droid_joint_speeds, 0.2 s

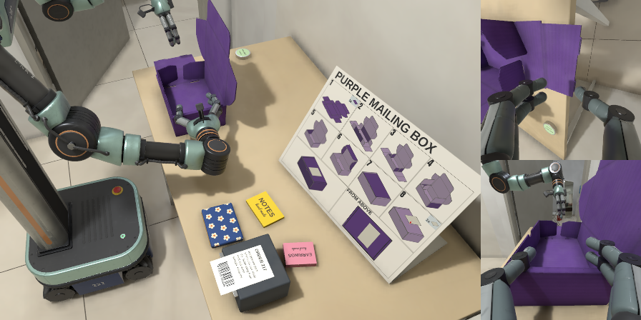R joints 21 16 53 97 -98 -22, 499 -156 889, 0 99 -11, 99 1 11, 73, tips 0 -46 146, 12 44 147, -12 45 146. L joints 10 19 96 49 -94 -80, 502 225 868, 16 -49 -85, -1 86 -50, 40, tips 0 29 146, 12 -28 147, -12 -28 147. Torso joints 752. Base. Camera 384 -1000 1623, 18 62 -76, 96 -29 -1

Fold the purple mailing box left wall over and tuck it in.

[-0.04, -0.04, 0.09, -0.02, 0.04, 0.04, 0.43, 0.000, 0.000, 0.000, 0.000, 0.000, 0.000, 0.000, -0.002, 0.005, -0.01, 0.08, -0.01, 0.08, 0.03, -0.01, 0.68, 0.000, 0.000, 0.000, 0.000, 0.000, 0.000, 0.000, 0.000, 0.000, 0.000, 0.005, -0.020, 0.01]
